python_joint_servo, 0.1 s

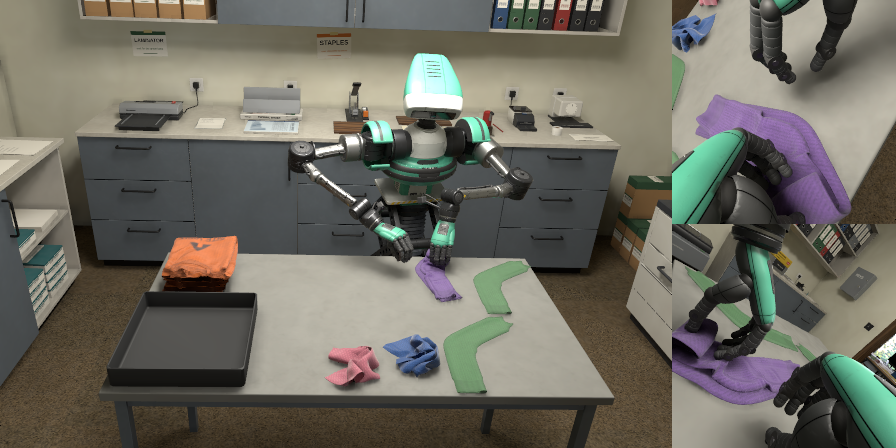R joints 92 86 -103 120 104 -15 -28, 490 -228 55, 28 25 -93, 68 63 38, 20, tips 15 29 124, 21 65 125, 4 65 125, -13 65 122, -28 68 110. L joints 82 15 -82 93 60 -78 40, 466 -89 32, -22 15 -96, -76 59 27, 36, tips 14 -21 125, 21 -72 125, 4 -73 125, -13 -73 121, -28 -75 109. Torso joints 216. Base. Camera 2092 -903 1012, -87 23 -44, 25 97 3
right.servo_j([1.609, 1.502, -1.801, 2.087, 1.819, -0.265, -0.492])
right.gripper.move(0.020)
right.move_thumb(0.015, 0.029, 0.124)
right.move_index(0.021, 0.065, 0.125)
right.move_middle(0.004, 0.065, 0.125)
right.move_ring(-0.013, 0.065, 0.122)
right.move_little(-0.028, 0.068, 0.110)
left.servo_j([1.429, 0.253, -1.425, 1.623, 1.050, -1.354, 0.701])
left.gripper.move(0.036)
left.move_thumb(0.014, -0.021, 0.125)
left.move_index(0.021, -0.072, 0.125)
left.move_middle(0.004, -0.073, 0.125)
left.move_ring(-0.013, -0.073, 0.121)
left.move_little(-0.028, -0.075, 0.109)
torso.move(0.216)
base.move(0.000, 0.000, 0.000)

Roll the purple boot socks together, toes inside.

right.servo_j([1.609, 1.502, -1.802, 2.088, 1.814, -0.265, -0.487])
right.gripper.move(0.021)
right.move_thumb(0.015, 0.030, 0.124)
right.move_index(0.021, 0.065, 0.126)
right.move_ring(-0.012, 0.066, 0.122)
right.move_little(-0.028, 0.067, 0.109)
left.servo_j([1.409, 0.316, -1.430, 1.728, 0.954, -1.290, 0.758])
left.gripper.move(0.037)
left.move_thumb(0.015, -0.021, 0.125)
left.move_index(0.021, -0.073, 0.125)
left.move_middle(0.004, -0.072, 0.125)
